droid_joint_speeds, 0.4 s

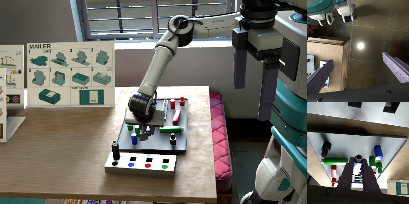R joints 91 9 -124 67 -89 94 -15, 501 -226 848, -12 -59 -80, 95 -29 8, 19. L joints 153 48 -112 114 -43 99 -118, 310 207 1200, 0 0 -100, 0 100 0, 128. Torso joints 381. Base. Camera 599 831 1591, -10 -86 -51, -99 16 -7

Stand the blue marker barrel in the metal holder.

[0.21, 0.25, 0.15, 0.39, -0.02, -0.19, 0.66, 1.00, 0.00, 0.00, 0.00, 0.00, 0.00, 0.00, 0.00, 0.00, 0.000, 0.000, 0.000, 0.000]
